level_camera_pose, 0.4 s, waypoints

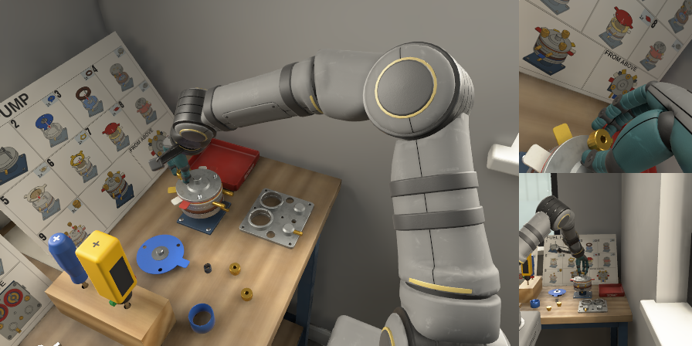R -167 535 560, 1 100 -3, -54 3 84, 20, tips 12 23 104, 20 56 106, 6 56 105. Base. Camera 638, -2 69 72, 100 3 0
R458634390501600497446503584020t500500500i500500500m500500500 B500500500

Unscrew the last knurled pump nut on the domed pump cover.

R458633391500600500549500587022t501498500
